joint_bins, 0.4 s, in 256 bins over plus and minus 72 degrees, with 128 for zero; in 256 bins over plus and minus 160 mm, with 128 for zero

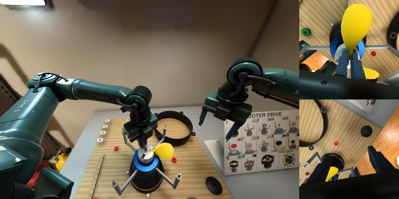R joints 97 32 -81 103 -81 101 95, 430 -100 294, 0 0 -100, -39 -92 0, 80. L joints 97 47 -93 130 -85 88 140, 330 144 217, 0 -1 -100, 84 -54 0, 8. Torso joints 430. Base. Camera 113 32 579, 79 30 -54, 35 -94 0

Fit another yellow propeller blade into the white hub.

128 128 128 128 128 128 128 186 127 128 128 128 127 128 128 1 128 128 128 128
